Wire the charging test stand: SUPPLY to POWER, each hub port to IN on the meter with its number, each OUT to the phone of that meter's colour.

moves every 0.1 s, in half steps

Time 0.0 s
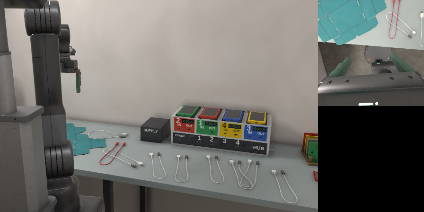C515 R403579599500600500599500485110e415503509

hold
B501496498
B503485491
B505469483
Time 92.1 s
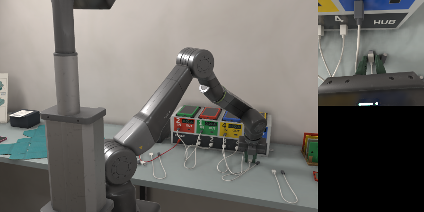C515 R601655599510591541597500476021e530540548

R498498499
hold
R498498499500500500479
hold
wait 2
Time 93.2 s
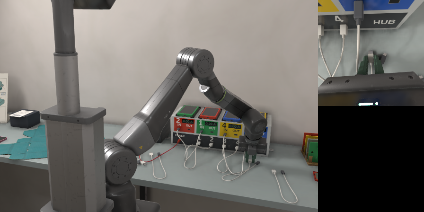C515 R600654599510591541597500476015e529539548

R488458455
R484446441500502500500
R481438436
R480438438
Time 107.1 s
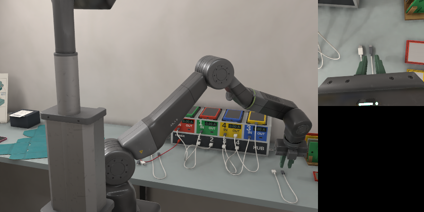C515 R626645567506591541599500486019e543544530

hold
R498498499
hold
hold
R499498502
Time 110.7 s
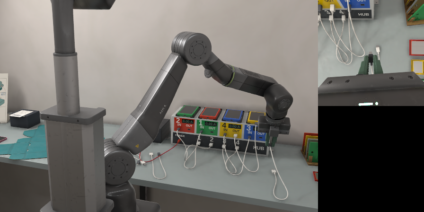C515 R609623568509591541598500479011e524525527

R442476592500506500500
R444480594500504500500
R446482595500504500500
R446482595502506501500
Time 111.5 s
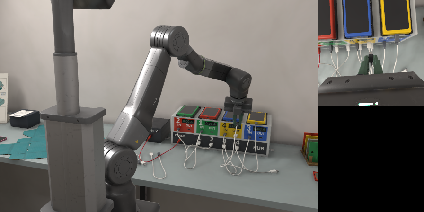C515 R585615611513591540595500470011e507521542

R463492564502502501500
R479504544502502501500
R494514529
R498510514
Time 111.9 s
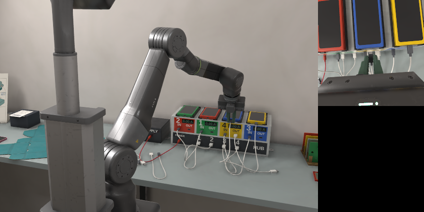C515 R582616621513591541595501469011e506523547

R497502503
hold
hold
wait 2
R501498504501502498500
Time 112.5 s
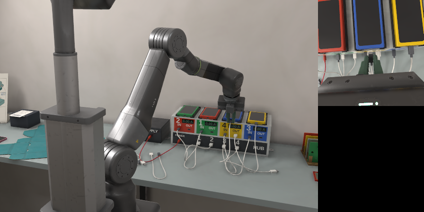C515 R582617621513590541595500469011e506523547

R503498511
R503500518
R505498520
R506498523
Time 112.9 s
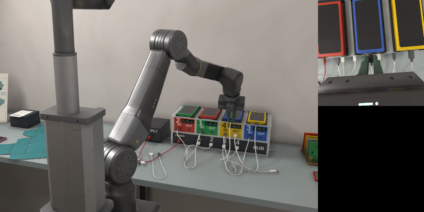C515 R583617624513591540595500468011e507524550

R509498527
R506498523
hold
R504498509
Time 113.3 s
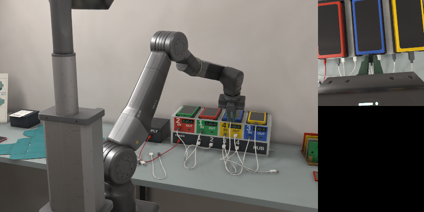C515 R583617624512591539595500468011e508526551

R499498498
R497498495
hold
hold
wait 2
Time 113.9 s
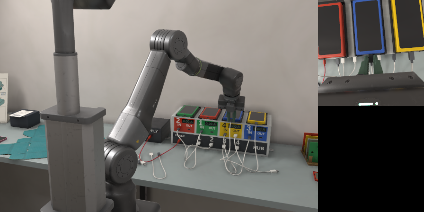C515 R583617624514590541595500468011e507524550

R497498495
hold
hold
hold
R497498497498500499512
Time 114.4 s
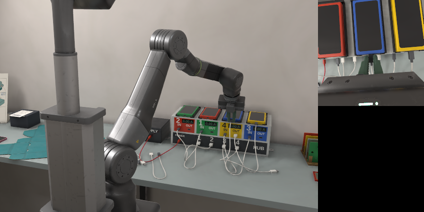C515 R583617624514590541595500468011e507524549

hold
hold
R497498495500500500500
hold
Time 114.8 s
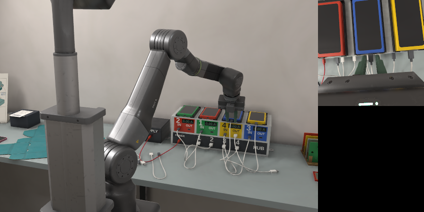C515 R583617623514590540595500468023e507524549

hold
R496496499
R495484494
R496472486
R500470471502506501500
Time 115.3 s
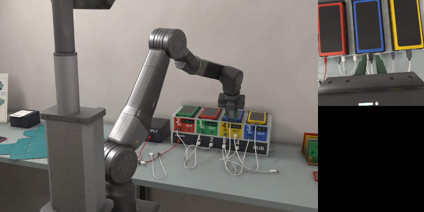C515 R583614622514590540595500468023e506523548

R506476456502514501500
R519490443504524501500
R530508434506534502500
R540518420508542502500
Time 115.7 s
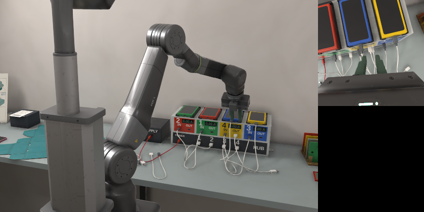C515 R587612611520589540588502452023e504519541

R543520408508546502500
R547520403508548502500
R546524405508548500500
R546536411509550498500
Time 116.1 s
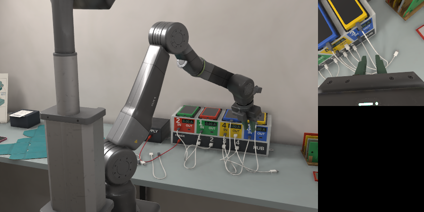C515 R597617590532587537566507425023e506517535

R546548420509552498500
R548564435509550498500
R546576449509546498500
R537580467507540498500
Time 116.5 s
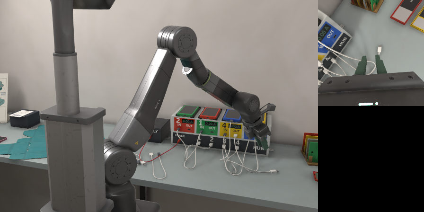C515 R608631576545585528534513407023e514522535

R528574483505532497500
R518556497503522497500
R508538500503514497500
R502516501
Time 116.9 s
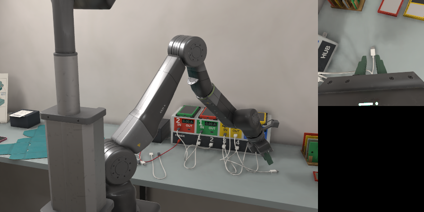C515 R612643574550584522518515403023e522529540

hold
R499498498
hold
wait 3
R500498500
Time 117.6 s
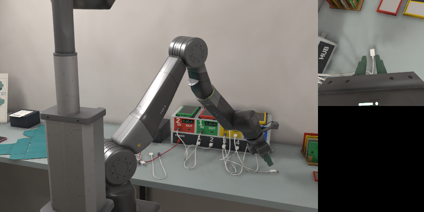C515 R613645574551583522516516403023e523529540

hold
R498498499
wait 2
R502508501
R508522502
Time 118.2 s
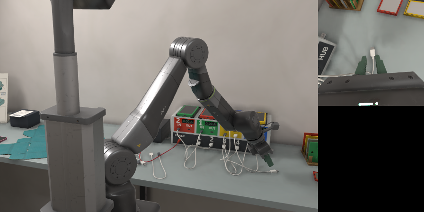C515 R613646574551583522516515403023e523530541

R516534503500502500500
R518536503
R514530502499500498500
R508518500497500497500
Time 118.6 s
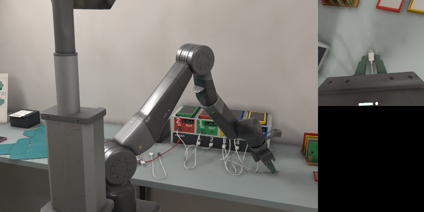C515 R617654575552583521516514402023e529536543

R502506499494500498500
R501500498492500498500
R499498498490500497500
R499500498490500499500
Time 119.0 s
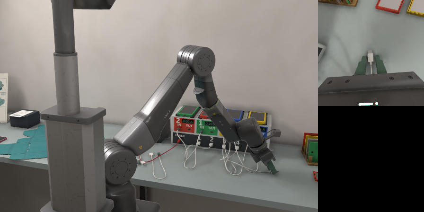C515 R618654574553584515516508402023e530537544

R499498498490500499500
R499498498490500497500
R497498495492500498500
R497498497494500498500
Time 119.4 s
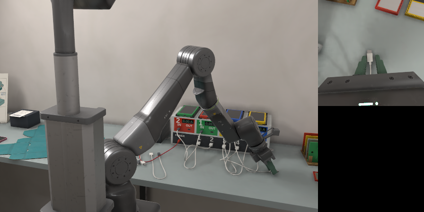C515 R618655574554584510516501401023e530538545

R499498498496500499500
hold
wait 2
R498498499500500500477
hold
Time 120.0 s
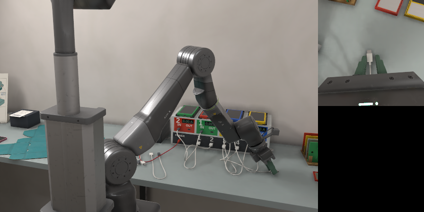C515 R618655574554584509516500401023e530538545

hold
hold
hold
hold
R496490499500498500500
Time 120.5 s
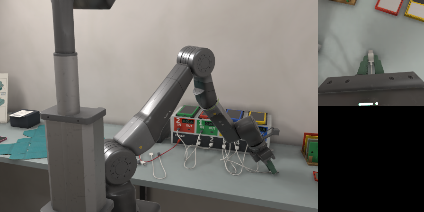C515 R618655574554584508516500401015e530538545

R494476498500494500500
R492454500500490500500
R492430500500486500500
R489410501500480500500
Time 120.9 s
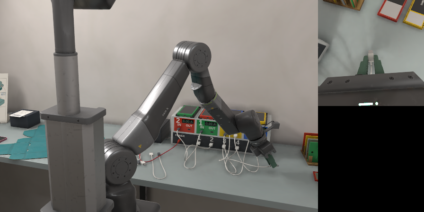C515 R617645574553584512523500403015e525532543

R487398501500476500500
R488396507498470499500
R486400519498462499500
R486424542500452500500
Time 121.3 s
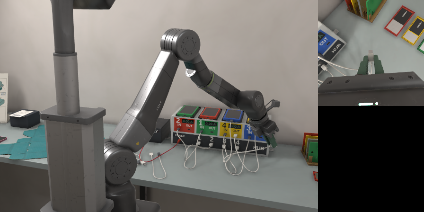C515 R615624576549584524544499410015e515522535

R488464563500442500500
R491504581500436500500
R492534593500434500500
R492546591500436500500
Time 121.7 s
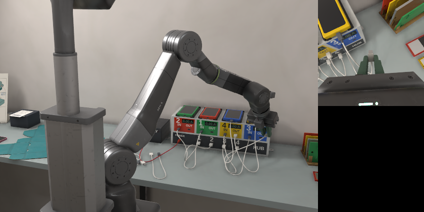C515 R613622593534584543579499439015e519526538

R493550583502444501500
R494542563502458501500
R497534539500476500500
R498520520500490500500
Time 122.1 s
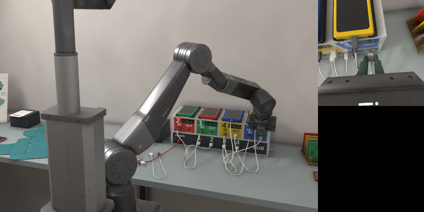C515 R613632607518584551594500467015e527535545

R498508506
hold
R499500498
hold
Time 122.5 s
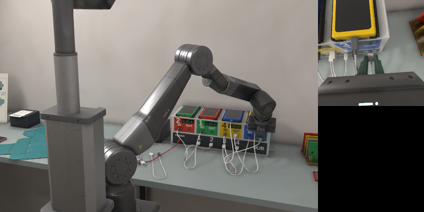C515 R613633608517584552595500468015e528536545

hold
R499498504498498499500
R501498511498496499500
R505498518
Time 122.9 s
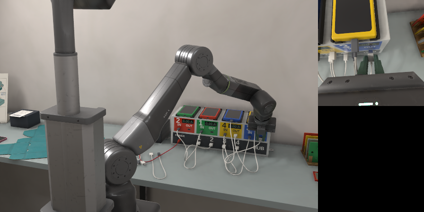C515 R613633610517584551595500469015e529537546

R508496523
R509496527
R510496532
R508496529
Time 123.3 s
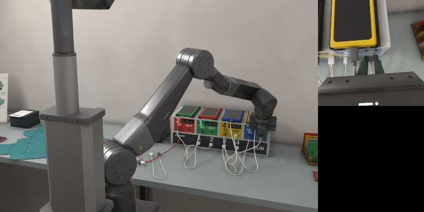C515 R614633612515586549595500470015e530540549

hold
R503496511
R498498499
R497498497
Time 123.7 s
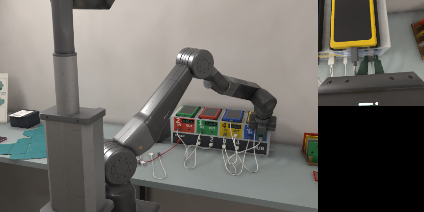C515 R614633612516585550595500469015e529539548

hold
hold
R498496501
R498496501500498500510
R498496499500498500505
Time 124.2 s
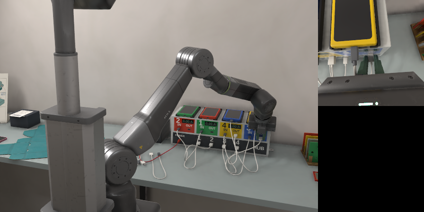C515 R614633612516585550595500470015e529539548

hold
R498496499502500499500
R496498499
hold
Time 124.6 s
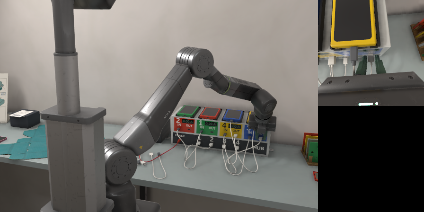C515 R614633612517584551595500470020e529539548

R497496497
R494490486
R493482473
R500466458500498500500
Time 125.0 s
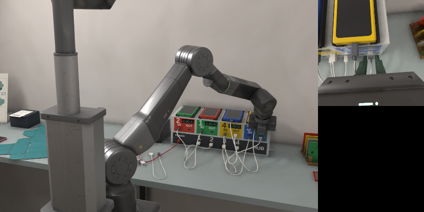C515 R614631609517584551595499470020e528537546

R509456446
R522450444500496500500
R528448446500494500500
R512454451500482500500
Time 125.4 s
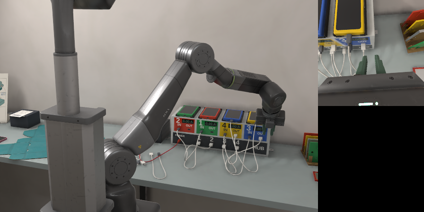C515 R618621598515584552596500473020e529533539

R485462458498470499500
R455478475498462501500
R431494493498454501500
R408508501498446499500
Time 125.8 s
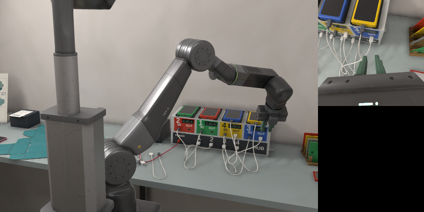C515 R610617592500585553600500500020e527531535

R393512504498440499500
R386512505498436499500
R384514504498434499500
R383514502496434499500
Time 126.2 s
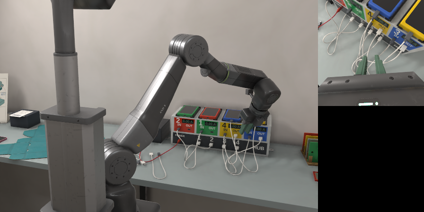C515 R590619593480586547592499540020e522527536

R383516502496434499500
R385514500498434499500
R387514501498434499500
R388514499496434499500
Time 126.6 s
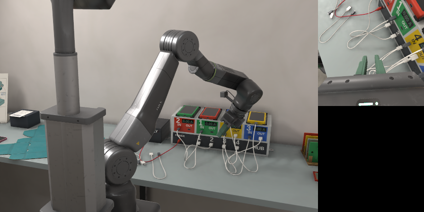C515 R562623594459587528556499583020e514524541

R388514499499434498500
R390514500499434498500
R392514498499434498500
R392514498499434498500
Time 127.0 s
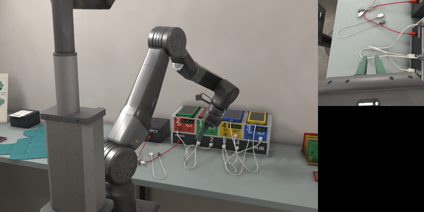C515 R541627594453588507516500599020e504521547

R392514498501434498500
R394514499501434498500
R396514499501434498500
R396514501501434498500
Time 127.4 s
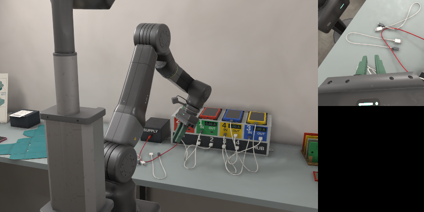C515 R515630594458589482460500592020e491519552

R398514502501436498500
R398514502502436499500
R400514500502436499500
R408514503502440499500
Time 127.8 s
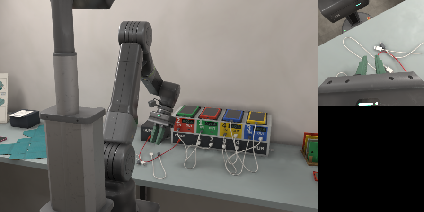C515 R493634595473590465421500561020e477518555

R416514501502444499500
R435526494502454501500
R454536487502466501500
R477538485502480501500
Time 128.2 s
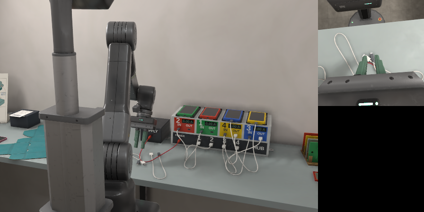C515 R479640595487590459405500530020e466519558

R494530484500492500500
R501516490500498500500
hold
R501498498
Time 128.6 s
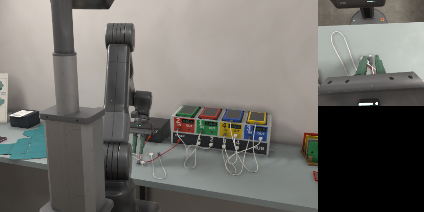C515 R478644593489590458403500526020e465520560

hold
hold
hold
R501500498
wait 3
R500508492504500499500
R499518487509500498500
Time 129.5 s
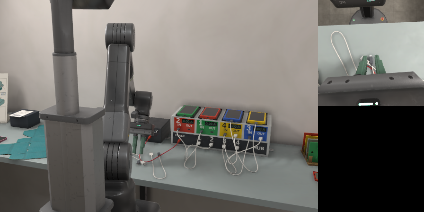C515 R478644593489591459403500526020e465520560

R497528482513502498500
R497534480513502498500
R498534485509500498500
R499532496504500499500
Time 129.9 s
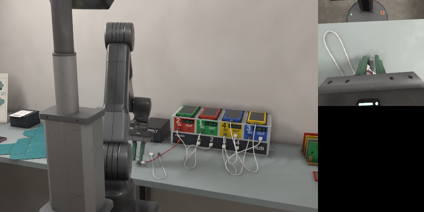C515 R477652589491594467404500527020e465520560

R500522506
R504508514
R506502516
R503500518
